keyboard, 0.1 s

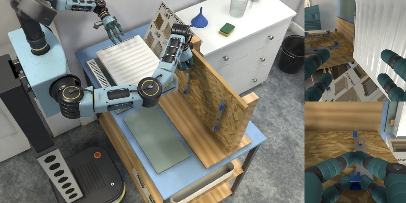R 127 1080 1005, 13 99 7, -50 0 86, 0, tips 18 -5 129, 19 4 130, -19 12 130, -19 -11 130. L -213 1195 1333, 51 44 -74, -25 90 36, 64, tips 19 40 131, 19 -40 131, -19 -40 131, -19 40 131. Base. Camera 1415, -2 80 60, 100 2 0

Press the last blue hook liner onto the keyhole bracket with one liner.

R> f2
